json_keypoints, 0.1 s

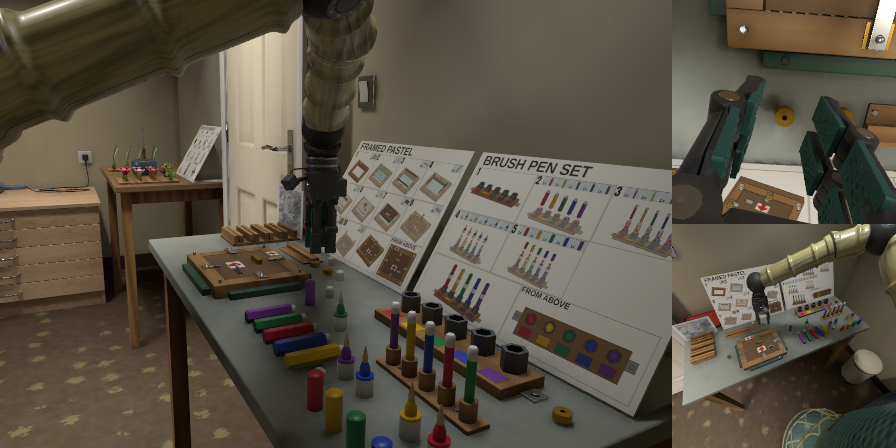R 771 -62 874, -1 0 -100, 40 92 0, 40. Camera 161 -872 1124, 61 76 -21, 78 -62 2
{"arm": {"points": [772.3, -62.3, 994.3, 759.0, -89.4, 874.3, 783.0, -34.6, 874.2]}}

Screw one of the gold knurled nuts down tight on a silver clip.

{"arm": {"points": [785.4, -61.2, 993.1, 777.9, -90.0, 873.0, 793.7, -32.2, 873.1]}}
